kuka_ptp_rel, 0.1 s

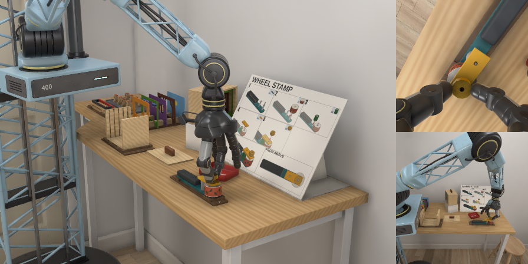R joints 21 56 43 96 -50 48 -65, 760 100 81, 0 0 -100, -32 95 0, 23, tips 0 -24 175, 30 95 176, 0 22 178, -30 95 176. Torso joints 611. Base. Camera 1678 -856 609, -68 67 -30, 70 71 0

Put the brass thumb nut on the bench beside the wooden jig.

PTP_REL {A1 0.03, A2 -0.12, A3 0.06, A4 -0.01, A5 0.12, A6 0.12, A7 -0.08}
GRIP(7.7)
